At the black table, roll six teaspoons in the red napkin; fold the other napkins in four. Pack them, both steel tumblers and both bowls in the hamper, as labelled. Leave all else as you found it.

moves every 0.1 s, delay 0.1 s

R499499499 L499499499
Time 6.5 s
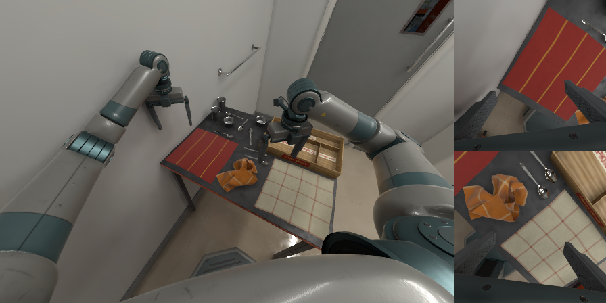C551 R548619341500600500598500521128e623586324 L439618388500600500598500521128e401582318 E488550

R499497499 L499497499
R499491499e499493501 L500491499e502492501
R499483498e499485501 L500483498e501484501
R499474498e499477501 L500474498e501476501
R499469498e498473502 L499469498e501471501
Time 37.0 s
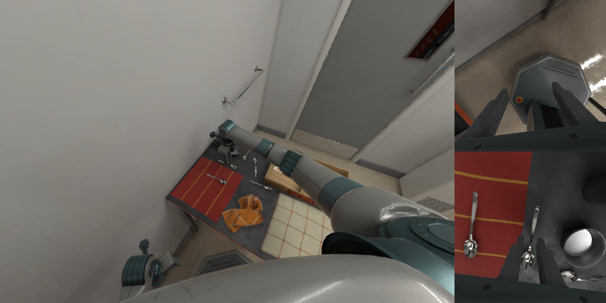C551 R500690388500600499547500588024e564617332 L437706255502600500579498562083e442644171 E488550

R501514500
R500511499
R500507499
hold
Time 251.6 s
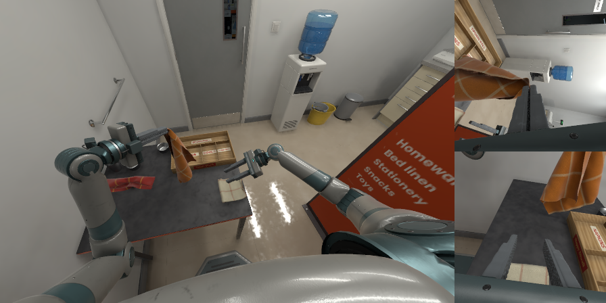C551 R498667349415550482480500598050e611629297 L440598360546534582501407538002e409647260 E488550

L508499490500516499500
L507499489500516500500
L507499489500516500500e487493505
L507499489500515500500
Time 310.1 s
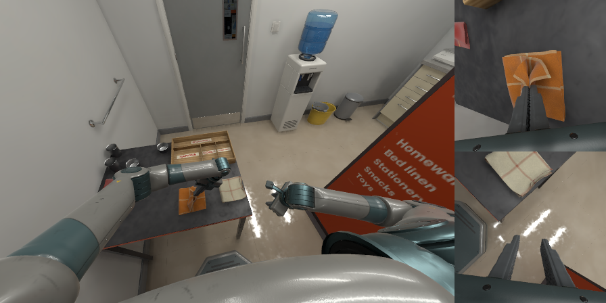C551 R551675322493594533563478575040e638612280 L456697338444582488580558517002e423612309 E488550

L508511501500500503500
L506508500500501502500
hold
L501502499
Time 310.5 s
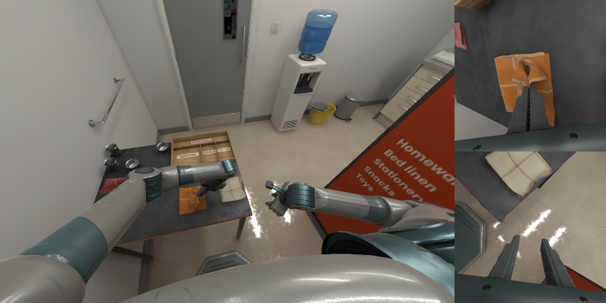C551 R551675322493594533563478575040e638612280 L459701339440579487577561516002e431614310 E488550

hold
hold
hold
L502500499
L504501500
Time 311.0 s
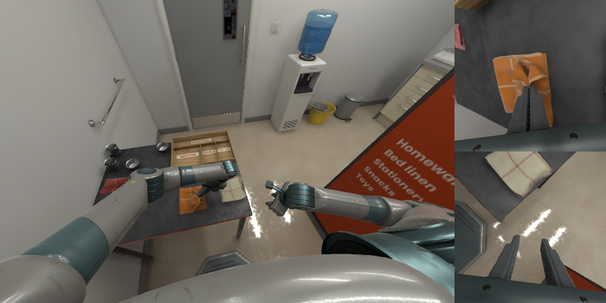C551 R551675322493594533563478575040e638612280 L459702339440579488577561516002e432614309 E488550

L506502500
L506503500
L505503500
L505502499500500500518
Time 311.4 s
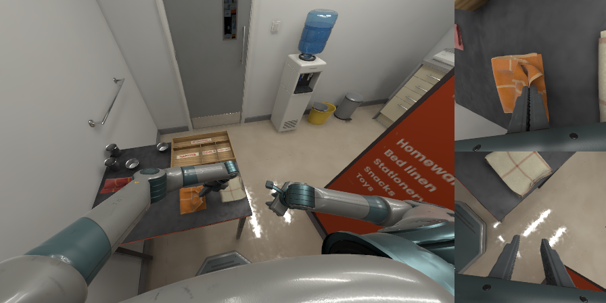C551 R551675322493594533563478575040e638612280 L461703339440579488577562516002e435614309 E488550

L505500500
L504498499
hold
L501498499
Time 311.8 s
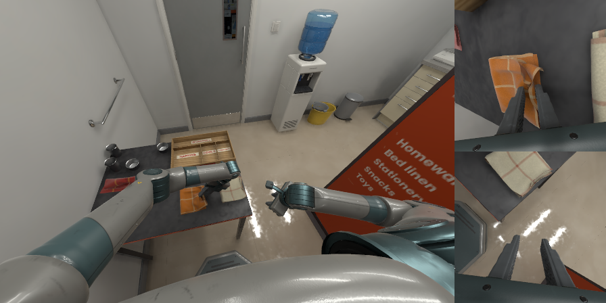C551 R551675322493594533563478575040e638612280 L463704340440579487577562516020e437615309 E488550

hold
L501499500
L504499500
L507498501
L509498501
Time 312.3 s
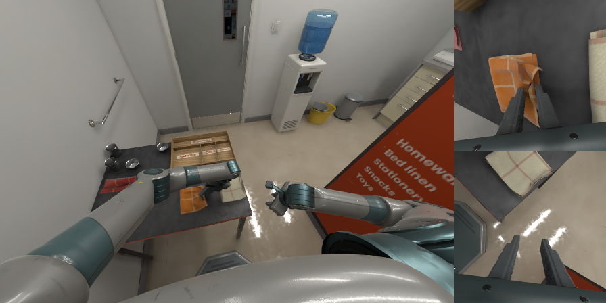C551 R551675322493594533563478575040e638612280 L464703340440579487577562516020e438615309 E488550

L509498501
L510499501
L509499501
L509499501
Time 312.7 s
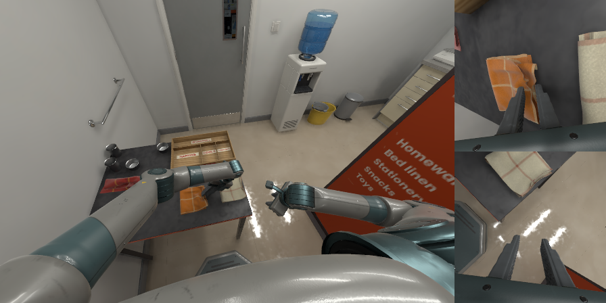C551 R551675322493594533563478575040e638612280 L467703340440579487577562516020e441615309 E488550

L510499501
L510499500
L509498501
L509498501
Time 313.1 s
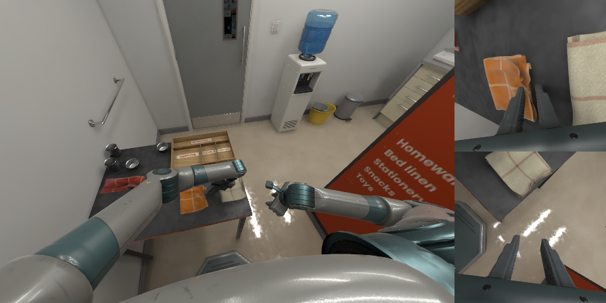C551 R551675322493594533563478575040e638612280 L471703341440579487577562516020e445615309 E488550

L509498501
L506499500
hold
hold
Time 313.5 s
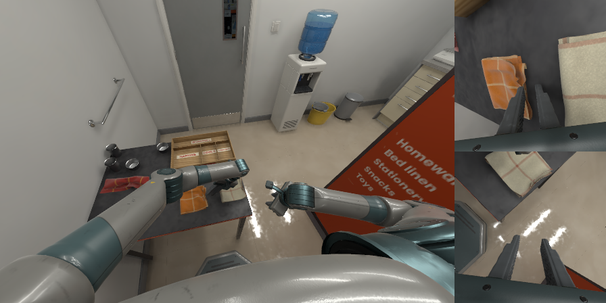C551 R551675322493594533563478575040e638612280 L474703342440579487577562516020e449614309 E488550

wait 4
L499499498
hold
hold
hold
